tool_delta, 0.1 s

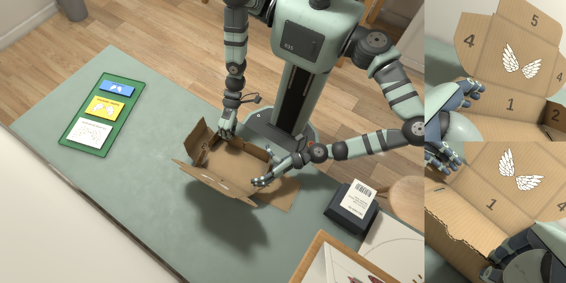R 47 976 561, 17 97 -18, -52 -7 -85, 0, tips 13 37 103, 17 46 104, 4 47 105, -11 48 101. L 131 956 440, -86 27 42, 42 -8 90, 81, tips 13 30 90, 18 -108 91, 3 -109 93, -15 -109 89. Base. Camera 1878, -2 88 48, 100 3 0

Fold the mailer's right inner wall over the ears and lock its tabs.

R497505507505499501500t505531480i500482491m500487493r501498499 L499499501500500500500t500500500i500500501m500500500r504500501
